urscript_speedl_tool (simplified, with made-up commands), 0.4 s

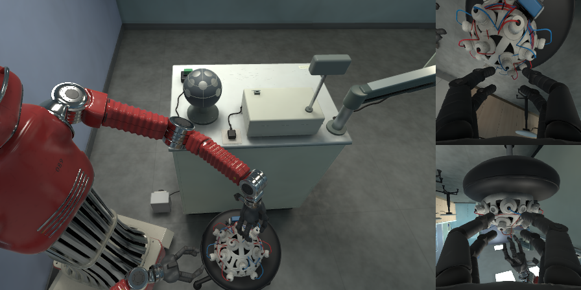R -39 1069 226, 87 37 33, -35 0 94, 44, tips 18 -31 147, 18 30 146, -18 30 146, -18 -30 146. L 167 959 309, 9 92 -37, 78 16 60, 45, tips 18 31 147, 18 -30 147, -18 -30 147, -18 30 147. Camera 1713, 3 80 60, 100 -4 0

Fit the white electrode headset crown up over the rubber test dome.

right: speedl(in_tool([-0.003, -0.005, 0.036, 0.02, 0.00, 0.01]), a=5)
right: rq_move(164)
right: set_thumb([0.000, 0.000, 0.000])
right: set_index([0.000, 0.000, 0.000])
right: set_middle([0.000, 0.000, 0.000])
right: set_ring([0.000, 0.000, 0.000])
left: speedl(in_tool([-0.002, -0.002, 0.035, 0.05, -0.11, 0.00]), a=5)
left: rq_move(163)
left: set_thumb([0.000, 0.000, 0.000])
left: set_index([0.000, 0.000, 0.000])
left: set_middle([0.000, 0.000, 0.000])
left: set_ring([0.000, 0.000, 0.000])
